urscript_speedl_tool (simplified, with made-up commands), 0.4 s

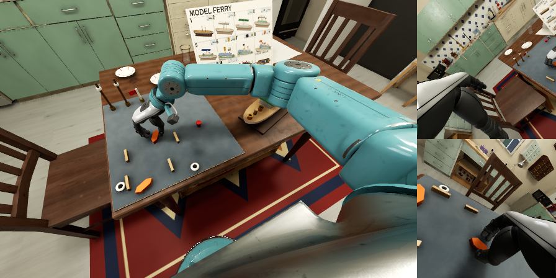R -190 404 313, 0 100 0, -100 0 0, 30, tips 15 24 125, 24 70 126, 7 70 125. L -464 40 16, 0 100 0, 43 0 -90, 96, tips 15 12 123, 21 -106 124, 4 -106 125. Base. Head -26 54. Camera 440, 0 81 58, 100 0 0

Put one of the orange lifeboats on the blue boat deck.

right: speedl(in_tool([0.000, 0.000, 0.020, 0.00, 0.00, 0.00]), a=5)
right: rq_move(220)
right: set_thumb([0.000, 0.018, 0.000])
right: set_index([0.000, -0.023, 0.000])
right: set_middle([0.000, -0.017, 0.000])
left: speedl(in_tool([0.000, 0.000, 0.000, 0.00, 0.00, 0.00]), a=5)
left: rq_move(0)
left: set_thumb([0.000, 0.000, 0.000])
left: set_index([0.000, 0.000, 0.000])
left: set_middle([0.000, 0.000, 0.000])
set_base([0.000, 0.000, 0.000])
set_head([0.00, 0.00])
